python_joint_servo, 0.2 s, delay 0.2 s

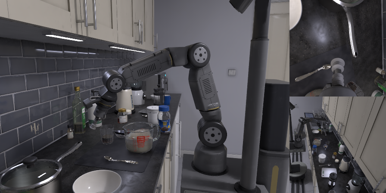R joints -1 9 30 103 -17 45 129, 516 214 191, 43 9 -90, 90 -3 43, 40. Torso joints 457. Base. Camera 160 895 442, 21 -96 -17, -98 -21 -1
arm.servo_j([-0.017, 0.155, 0.516, 1.797, -0.296, 0.793, 2.252])
arm.gripper.move(0.040)
torso.move(0.457)
base.move(0.000, 0.000, 0.000)

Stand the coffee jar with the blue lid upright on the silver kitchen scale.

arm.servo_j([0.082, -0.067, 0.424, 1.988, -0.179, 0.794, 2.224])
